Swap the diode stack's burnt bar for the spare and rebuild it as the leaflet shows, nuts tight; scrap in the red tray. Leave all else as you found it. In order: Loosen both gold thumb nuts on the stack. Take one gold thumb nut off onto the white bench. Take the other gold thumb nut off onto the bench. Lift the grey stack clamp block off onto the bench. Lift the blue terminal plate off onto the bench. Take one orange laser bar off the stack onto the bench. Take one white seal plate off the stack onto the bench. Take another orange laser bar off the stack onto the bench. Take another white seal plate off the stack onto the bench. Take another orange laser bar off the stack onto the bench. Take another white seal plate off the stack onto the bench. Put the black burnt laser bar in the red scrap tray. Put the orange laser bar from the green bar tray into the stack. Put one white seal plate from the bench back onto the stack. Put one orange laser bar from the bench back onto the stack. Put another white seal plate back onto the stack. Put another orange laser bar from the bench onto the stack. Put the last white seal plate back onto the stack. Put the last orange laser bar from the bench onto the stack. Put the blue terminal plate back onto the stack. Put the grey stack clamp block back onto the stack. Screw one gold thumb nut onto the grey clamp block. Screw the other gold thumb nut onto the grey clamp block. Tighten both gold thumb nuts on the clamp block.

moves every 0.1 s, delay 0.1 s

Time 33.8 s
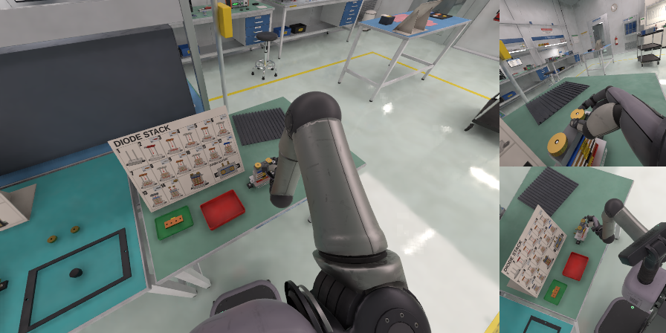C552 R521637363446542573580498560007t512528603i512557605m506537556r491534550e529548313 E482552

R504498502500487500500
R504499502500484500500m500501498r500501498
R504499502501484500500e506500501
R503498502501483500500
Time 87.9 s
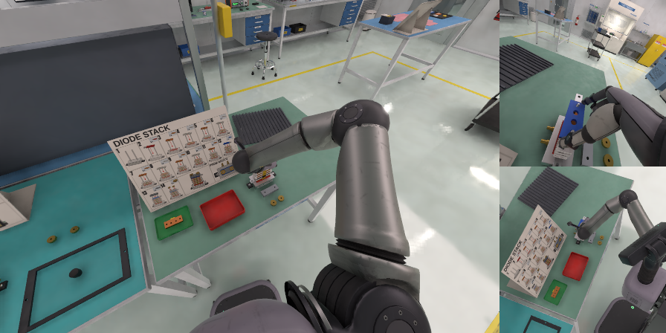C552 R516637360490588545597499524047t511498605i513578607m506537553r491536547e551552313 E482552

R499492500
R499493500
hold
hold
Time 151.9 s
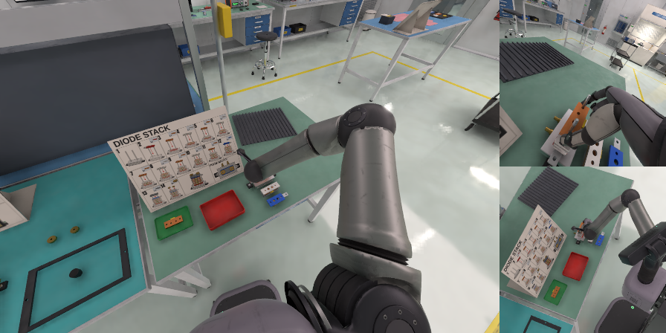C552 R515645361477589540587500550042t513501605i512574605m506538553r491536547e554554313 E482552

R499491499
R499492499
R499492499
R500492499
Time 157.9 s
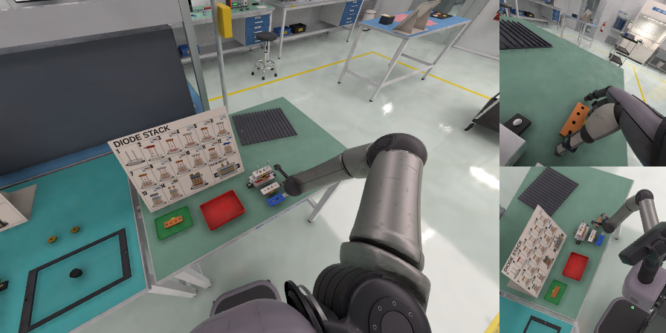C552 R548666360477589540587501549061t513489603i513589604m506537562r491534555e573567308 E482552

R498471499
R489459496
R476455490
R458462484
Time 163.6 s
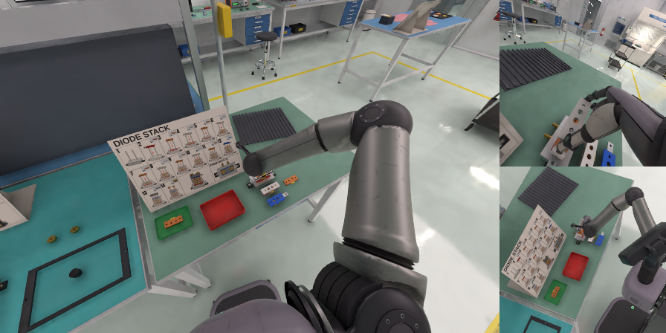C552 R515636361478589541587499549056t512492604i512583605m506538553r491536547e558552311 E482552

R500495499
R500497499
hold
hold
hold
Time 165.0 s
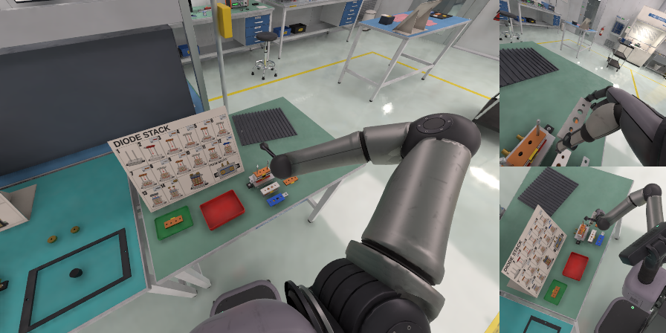C552 R536635358478588541587499549056t513492604i512583605m506538553r491536547e576551302 E482552

R533546508t499516502
R518553504
R507555501
R502550500
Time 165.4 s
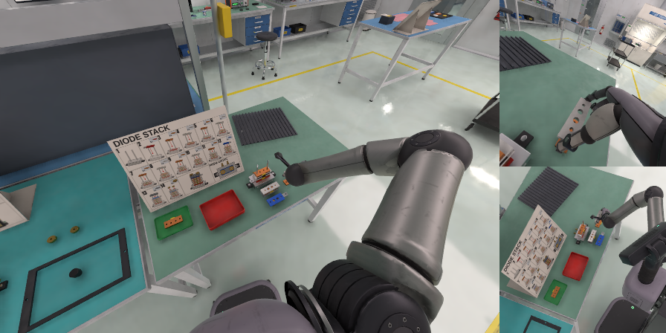C552 R548651360478589541587499549055t512493604i512583605m506538553r491536547e581559301 E482552

R500538499
R500525499
R499513499
hold
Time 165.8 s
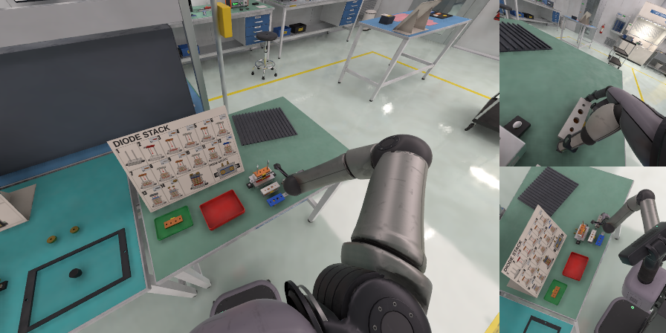C552 R548664360478589541587499549055t512493604i512583605m506538553r491536547e575567306 E482552

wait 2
Rt500511502i501488502
Rt500504501i500496501
Rt500499500i500501500
Rt500498500i500502500
Rt500498500i500503500
Rt500497499i500503499
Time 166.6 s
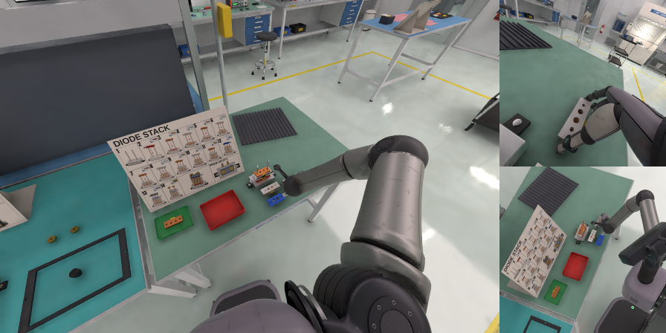C552 R548665360478589541587499549060t512490603i513586604m506538553r491536547e574568307 E482552

Ri500504499m500499504r500499504
Rt500499500i500502499m500498506r500498505
Rt500501500i500501500m500499507r500498506
R499499499m500500505r500499505
Rm500500504
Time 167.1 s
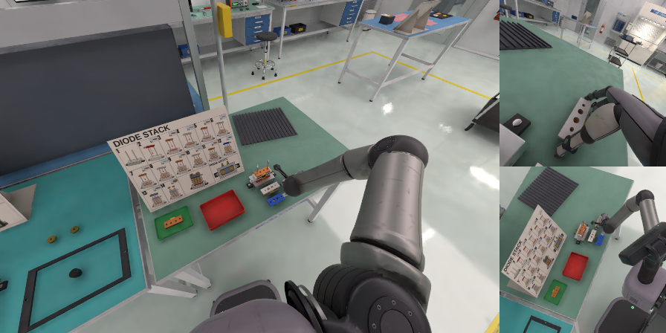C552 R548665360478589541587499549063t512488603i513590603m506536558r491534551e574568307 E482552

Rt501501501r500500502
R499497499i500499500
R500485500
R498471499
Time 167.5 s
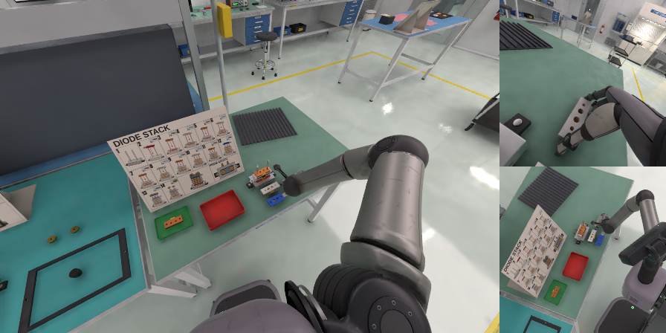C552 R548665360478589541587499549060t513489603i513589604m506536562r491534555e574567307 E482552

R490457496e514478487
R478452491
R460460484
R445472480500500501500
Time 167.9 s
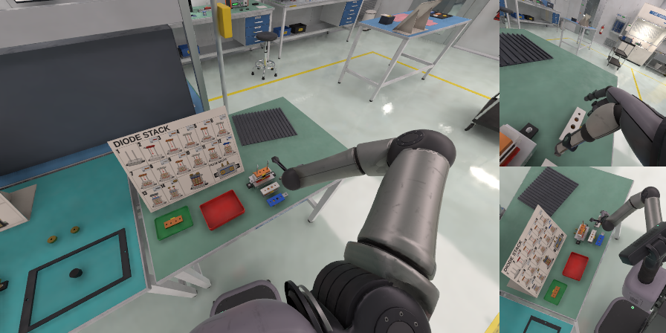C552 R543651359478588541587499549061t513489603i513589604m506536562r491534555e578561304 E482552

R437482484
R438488493
R449495508499499500500
R462502520
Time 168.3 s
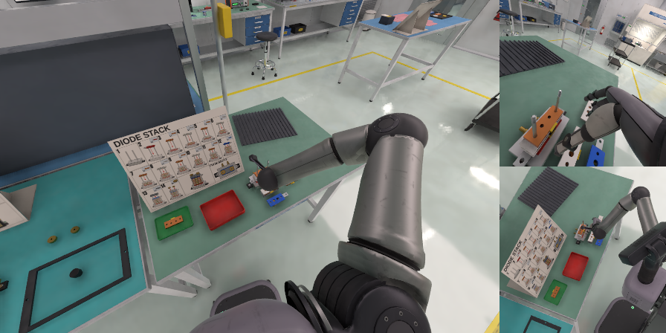C552 R523645355477588541587500549061t513489603i513589604m506536562r491534555e567556309 E482552

R478511520
R489517513
R495514505
hold
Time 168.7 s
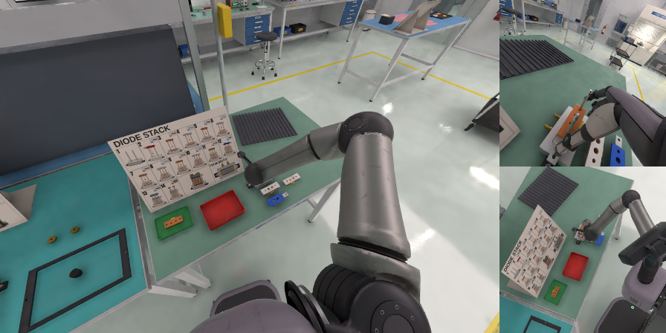C552 R516649360477589540587500550061t513489603i513589604m506536562r491534555e556559313 E482552

R499501499
hold
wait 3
R499501499t500507501i500489502
R499502499
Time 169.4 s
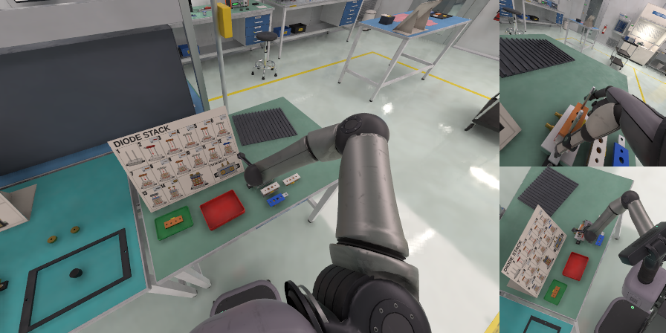C552 R515650361477589540587500550060t513489603i513589604m506536562r491534555e555560314 E482552

Ri500491501
Ri500494500
Ri500495500
Rt500501500i500495500
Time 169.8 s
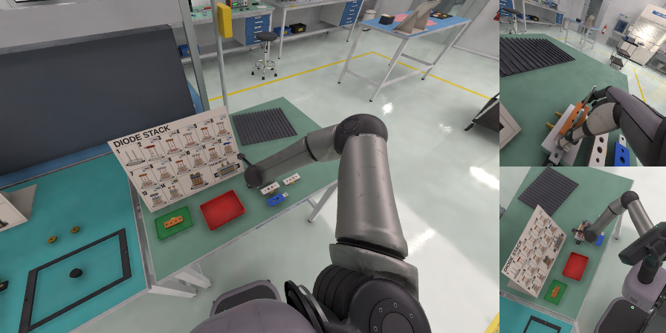C552 R515651361477589540587500550047t513497605i513576605m506536562r491534555e555561314 E482552

Rt499502499i500500501
Rt500504500i500501500
hold
Rt500504500i500501500
R500500499t500505501i500495501
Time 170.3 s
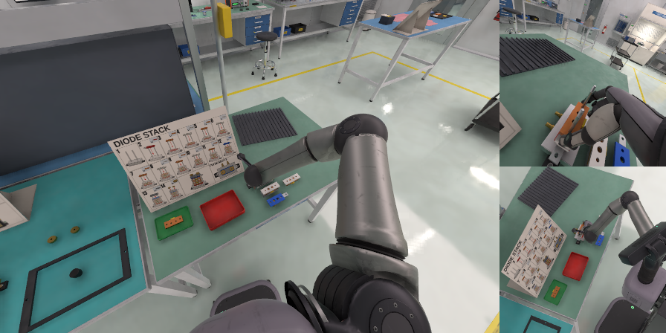C552 R515651361477589540587500550044t513500605i513577605m506536562r491534555e555561314 E482552

Rt500511501i501487501m500500498r500500498
Rt500516500i501480499m500500497
Ri501482499r500500497
Rt500517500m500500497
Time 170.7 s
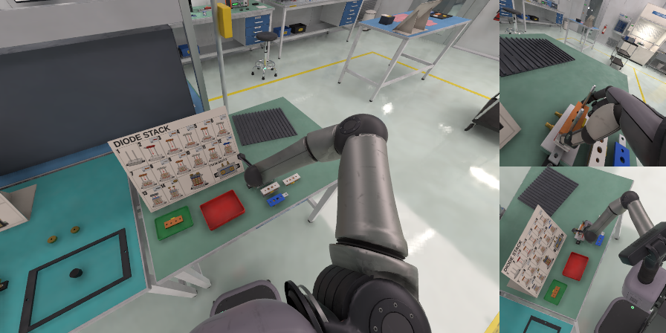C552 R515651361477589540587500550042t513501605i513575606m506536560r491534554e555561314 E482552

Rm500500497r500500498
Rr500500498
R499499499m500500497r500500498
hold
R499498499m500500498r500501498
hold
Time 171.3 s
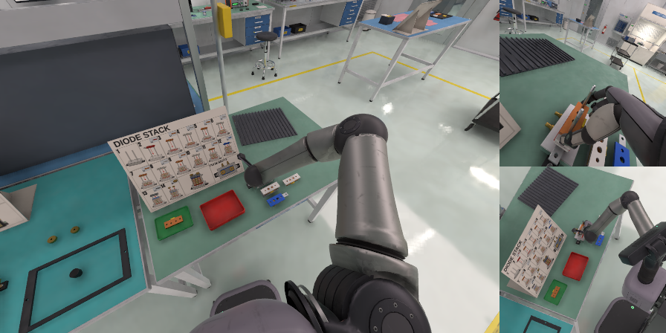C552 R515651361477589540587500550042t513501605i513574606m506536555r491534550e555561314 E482552

R499496499m500501498r500501498
R500494499
R500493499
R500492499t501517500r500501499
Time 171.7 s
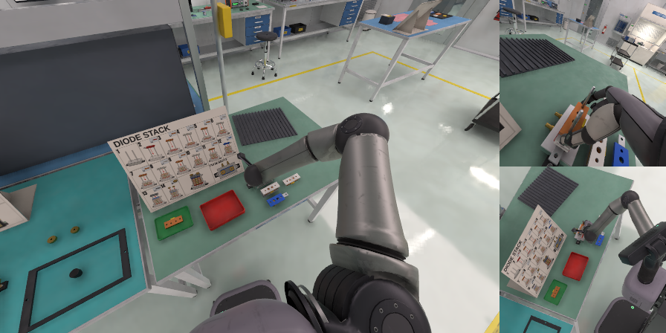C552 R515650361477589540587500550042t513501605i513574606m506537553r491535548e555560314 E482552

R499492499
R499491499
R499491499e505499498
R499491499
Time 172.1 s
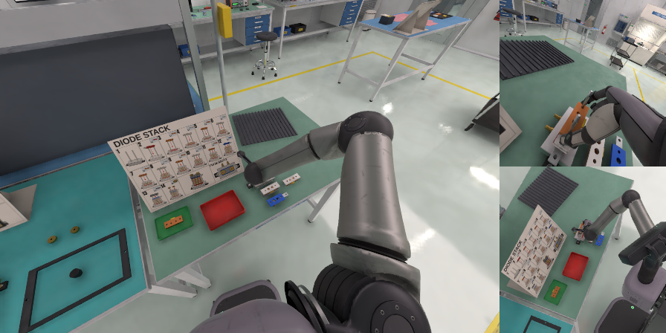C552 R515647361477589540587500550042t513501605i513574606m506537553r491536547e556559314 E482552

R500492499
R500492499
R499492499
R499492499
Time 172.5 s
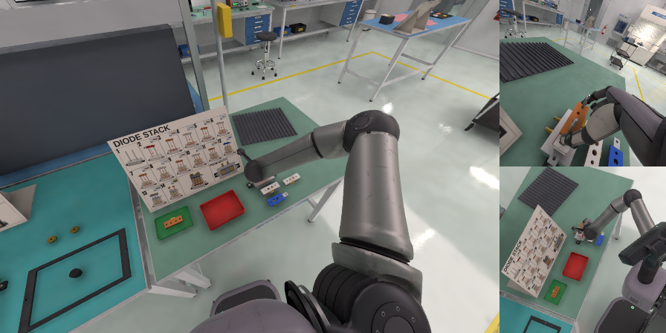C552 R515644361477589540587500550042t513501605i513574606m506537553r491536547e558558313 E482552

R499492499
R500492499
R500492499
R499492499
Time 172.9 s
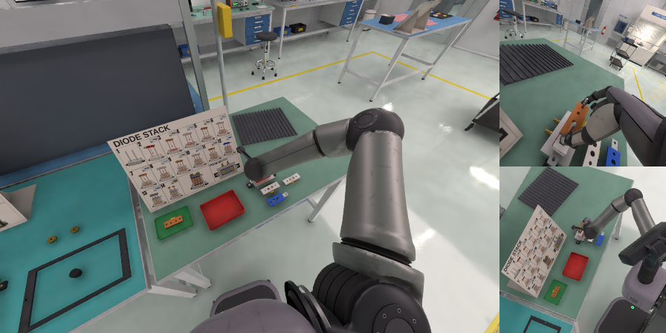C552 R515642361477589540587500550042t513501605i513574606m506537553r491536547e558556312 E482552

R499492499
R499492499
R499492499
R499492499
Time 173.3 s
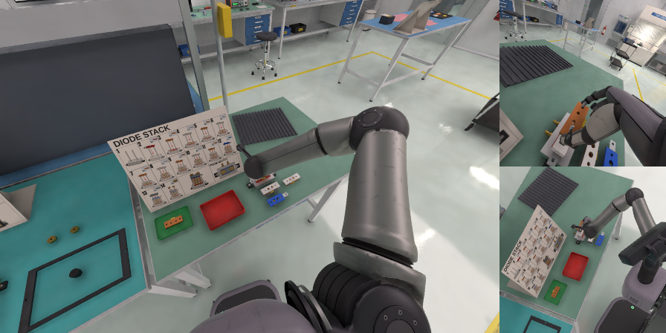C552 R515640361477589540587500550042t513501605i513574606m506537553r491536547e559555312 E482552

R500492499
R500492499
R499492499
R499492499
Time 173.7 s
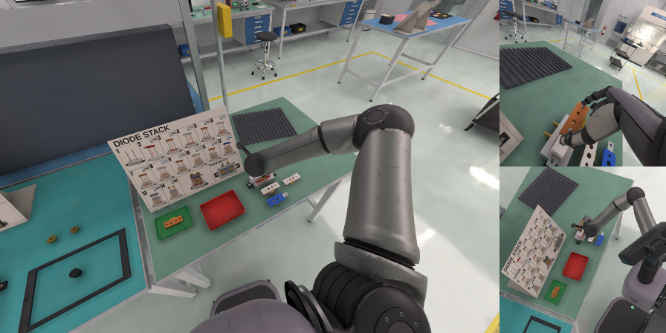C552 R515637361477589540587500550042t513501605i513574606m506537553r491536547e560553311 E482552

R499492499
R499492499
R499492499
R499492499
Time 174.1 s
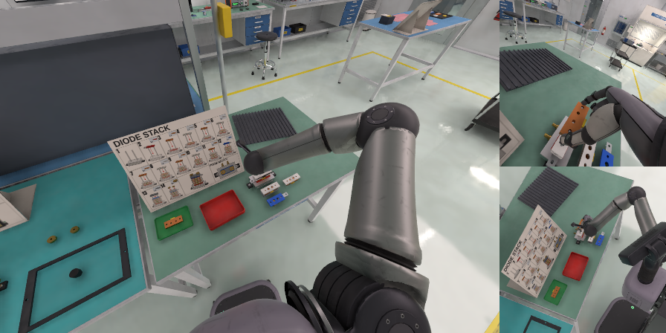C552 R515635361477589540587500550042t513501605i513574606m506537553r491536547e561552310 E482552

R500492499
hold
hold
hold
